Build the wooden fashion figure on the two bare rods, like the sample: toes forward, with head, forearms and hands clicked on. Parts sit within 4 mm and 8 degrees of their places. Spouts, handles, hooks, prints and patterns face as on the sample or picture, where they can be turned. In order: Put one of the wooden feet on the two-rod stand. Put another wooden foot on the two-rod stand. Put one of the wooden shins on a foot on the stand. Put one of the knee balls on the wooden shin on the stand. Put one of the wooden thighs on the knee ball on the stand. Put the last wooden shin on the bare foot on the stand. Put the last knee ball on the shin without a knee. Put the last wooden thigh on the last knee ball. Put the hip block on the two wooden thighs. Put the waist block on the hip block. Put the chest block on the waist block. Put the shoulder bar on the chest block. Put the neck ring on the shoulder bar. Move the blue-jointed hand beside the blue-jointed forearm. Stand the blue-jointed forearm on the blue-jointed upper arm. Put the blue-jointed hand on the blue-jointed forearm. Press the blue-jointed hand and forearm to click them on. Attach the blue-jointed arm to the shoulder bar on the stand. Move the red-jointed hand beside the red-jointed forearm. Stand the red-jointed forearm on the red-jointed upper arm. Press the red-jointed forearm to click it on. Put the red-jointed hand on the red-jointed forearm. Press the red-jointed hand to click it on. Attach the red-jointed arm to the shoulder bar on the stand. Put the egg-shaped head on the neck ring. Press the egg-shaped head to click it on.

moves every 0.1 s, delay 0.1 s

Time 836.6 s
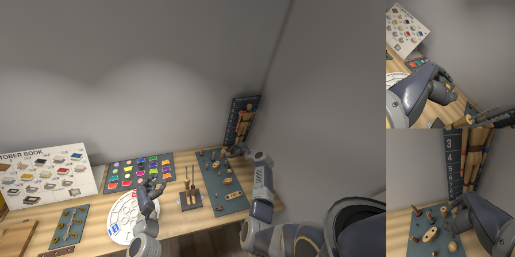C543 R555674386442578525538499593022t515521625i515573626m507544574r490540566l479539559e548633275 L466639324544534583588500453017t515476624i515431626m506457575r490460566l478461560e458624192

R502517519501508504500
R495514511
R493509504
R495503501
R498500499
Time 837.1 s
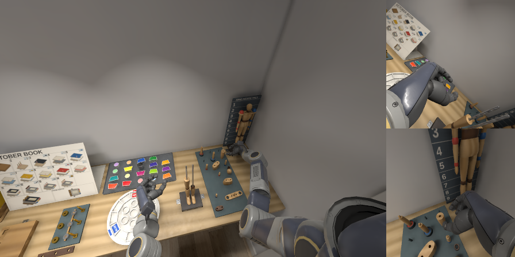C543 R555682394441574531546500589022t515521625i515573626m506544574r490540566l479539559e549630282 L466639324544534583588500453017t515476624i515431626m506457575r490460566l478461560e458624191

hold
hold
hold
R496504501
R491510503
R487515506
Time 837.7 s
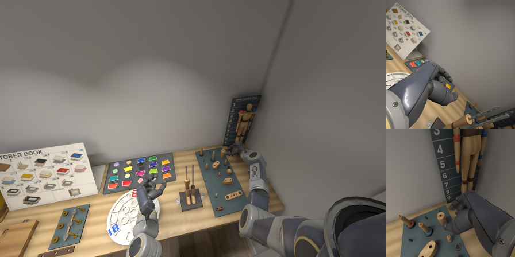C543 R554683395441574531547500589022t515521625i515573626m507544574r490540566l479539559e549630283 L466639324544534583588500453017t515476624i515431626m506457575r490460566l478461560e458624192

R486516507
R489513505
R492509502
R496503500500501500500
R499500499
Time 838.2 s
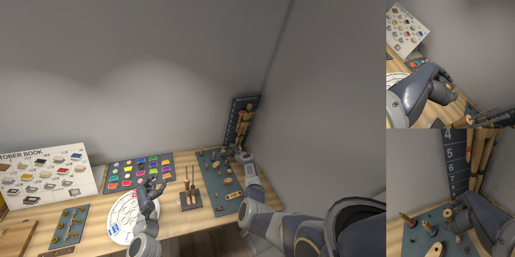C543 R548690398441574531547500589022t515521625i515573626m506544574r490540566l479539559e548628287 L466639324544534583588500453017t515476624i515431626m506457575r490460566l478461560e458624191

hold
hold
Rt500506499i500494499
Ri500493499
Rt500506500i500493500
Rt500504500i500496500
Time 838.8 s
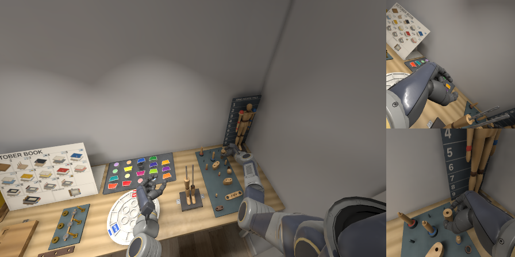C543 R548690398441574531547500588015t515526624i515567625m507544574r490540566l479539559e548628287 L466639324544534583588500453017t515476624i515431626m506457575r490460566l478461560e459624191

Rt500503500i500496500
Rt500502500i501494500
Rt500502499i500497499
Rt500508498i501493498m500500498r500500498l500500499
Rt501514496i502489496m500500497r500500497l501500497
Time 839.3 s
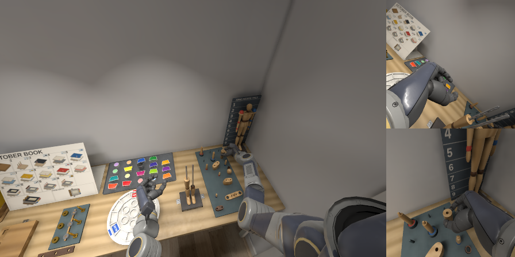C543 R548690398441574531547500588011t515527624i515564626m507544574r490540566l479539559e548628287 L466639324544534583588500453017t515476624i515431626m506457575r490460566l478461560e459624191

Rt501515496i502487496
R499498499m500500497r500500497
R499491499m500500497r500500497l501500498
R499482499i502487496m500500497l500500498
R499470499m500500497r500500497l500500498
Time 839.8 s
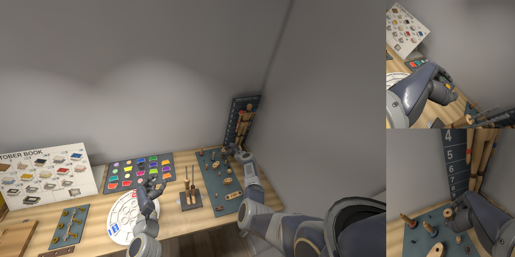C543 R548688398441574531547500588010t515529624i515563625m507544570r490540562l479539556e548628286 L466639324544534583588500453017t515476624i515431626m506457575r490460566l478461560e458624191

R499461498500499500500m500500497l500500498
R494458491500497500500t502514496m500500497r500501497l500501498
R488457484500495500500
R483459477500494500500m500500497r500501498l500501498
R480460473500492500500
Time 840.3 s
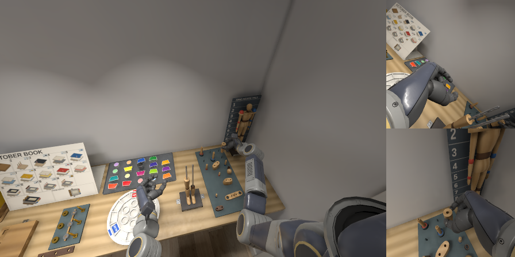C543 R545667393440575529543500590009t515529624i516563625m507544566r490541558l479540553e546631280 L466639324544534583588500453017t515476624i515431626m506457575r490460566l478461560e458624191

R479461471500491501500m500501498r499501498
R478461471500491501500
R478461472500491500500m500501499r499501499l500501499
R479461472500491500500
R479461472500491501500r500502499
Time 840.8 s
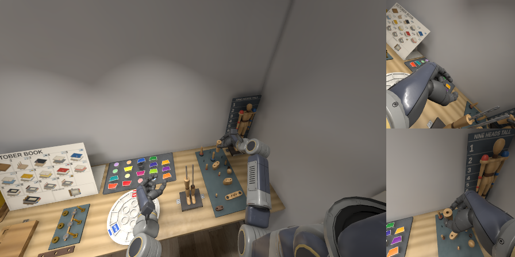C543 R533646378437575519529500596010t516529624i516563625m507545563r490542556l478541551e545634270 L466639324544534583588500453017t515476624i515431626m506457575r490460566l478461560e459624192

R478461472500491501500
R478461471500491500500
R478461471500491500500
R478461472500491500500
R478461472500491500500
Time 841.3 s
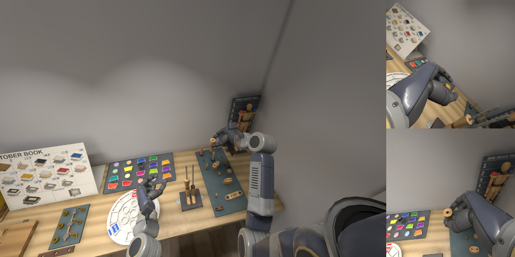C543 R522625362434575509514500599010t516529624i516563625m507545563r490543555l478542551e545635269 L466639324544534583588500453017t515476624i515431626m506457575r490460566l478461560e459625192

R479461472500491501500
R479462472500491501500
R477467470500492500500
R476475469500493500500
R477486469
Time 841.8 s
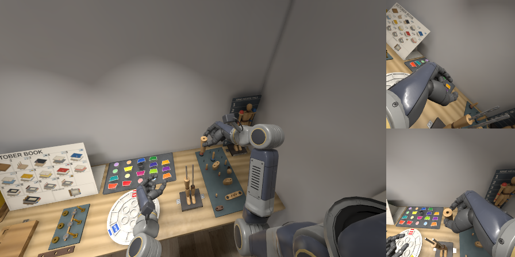C543 R510606346434575500500500600010t516529624i516563625m507545563r490543555l478542551e543633276 L466639324544534583588500453017t515476624i515431626m506457575r490460566l478461560e459625192

R478495470499497500500
R482501475
R488503483
R495502492500500501500
hold
